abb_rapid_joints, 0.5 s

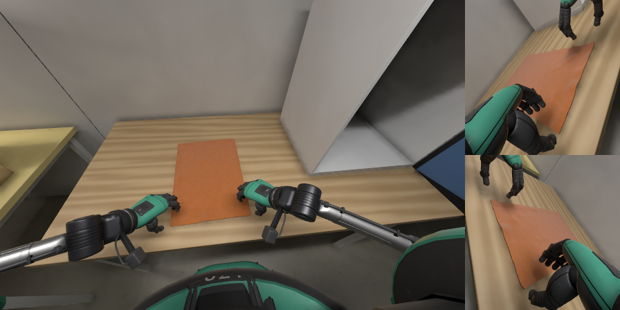R joints 2 56 -39 138 24 -52 22, 313 -89 871, 7 7 -100, 75 66 10, 53, tips 15 13 124, 21 81 126, 4 81 125, -13 81 121, -28 84 109. L joints 39 86 -83 140 13 -32 53, 298 178 865, 7 -5 -100, -81 58 -9, 52, tips 15 -14 124, 21 -81 125, 4 -81 125, -13 -82 121, -28 -83 109. Torso joints 321. Base. Head -6 46. Camera 103 -8 1374, 66 -7 -75, -10 -100 1
T_ROB_R: MoveAbsJ [1.7,56.3,-39.5,137.6,24.4,-51.8,21.9], vmax, fine, tool0;
T_ROB_R: g_MoveTo 52.9;
T_ROB_R: Set_thumb [15.0,13.3,124.3];
T_ROB_R: Set_index [21.1,81.0,125.7];
T_ROB_R: Set_middle [4.1,81.4,125.4];
T_ROB_R: Set_ring [-12.9,81.1,121.4];
T_ROB_R: Set_little [-27.7,83.7,109.1];
T_ROB_L: MoveAbsJ [39.4,85.7,-82.7,140.3,13.1,-32.2,53.4], vmax, fine, tool0;
T_ROB_L: g_MoveTo 52.3;
T_ROB_L: Set_thumb [15.3,-13.6,124.2];
T_ROB_L: Set_index [20.7,-80.9,125.0];
T_ROB_L: Set_middle [4.2,-81.0,125.4];
T_ROB_L: Set_ring [-12.6,-81.9,121.4];
T_ROB_L: Set_little [-27.7,-83.0,109.4];
Set_torso [320.6];
Set_base [0.0,0.0,0.0];
Set_head [-5.7,45.7];

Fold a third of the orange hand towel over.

T_ROB_R: MoveAbsJ [1.1,54.0,-41.2,133.8,22.3,-49.3,20.7], vmax, fine, tool0;
T_ROB_R: g_MoveTo 53.0;
T_ROB_R: Set_thumb [15.1,12.4,124.3];
T_ROB_R: Set_index [21.1,81.6,125.7];
T_ROB_R: Set_middle [4.1,81.9,125.3];
T_ROB_R: Set_ring [-13.0,80.9,121.3];
T_ROB_R: Set_little [-27.4,84.5,108.8];
T_ROB_L: MoveAbsJ [37.6,82.2,-83.3,136.7,9.4,-31.8,55.2], vmax, fine, tool0;
T_ROB_L: g_MoveTo 53.4;
T_ROB_L: Set_thumb [15.4,-13.2,124.2];
T_ROB_L: Set_index [20.7,-81.1,125.0];
T_ROB_L: Set_middle [4.2,-80.2,125.4];
T_ROB_L: Set_ring [-13.3,-82.1,122.0];
